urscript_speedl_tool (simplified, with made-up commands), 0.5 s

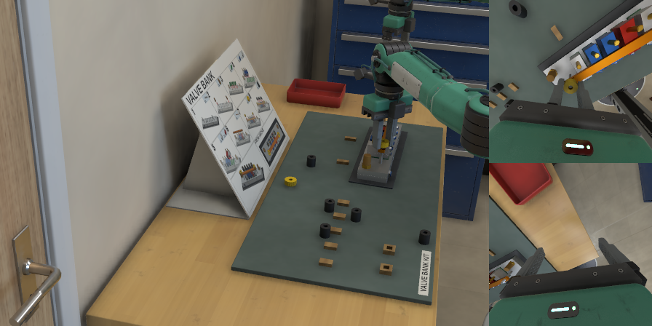R 451 686 2039, 0 100 0, 57 0 82, 110. L 343 741 1564, 0 100 0, 88 0 48, 26. Base. Camera 837, 1 46 89, 100 -2 0

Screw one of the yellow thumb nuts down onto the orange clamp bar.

right: speedl(in_tool([0.000, 0.000, 0.000, 0.00, 0.00, 0.00]), a=5)
right: rq_move(0)
left: speedl(in_tool([0.000, 0.000, 0.000, 0.00, 0.00, 0.01]), a=5)
left: rq_move(162)
set_base([0.000, 0.000, 0.000])
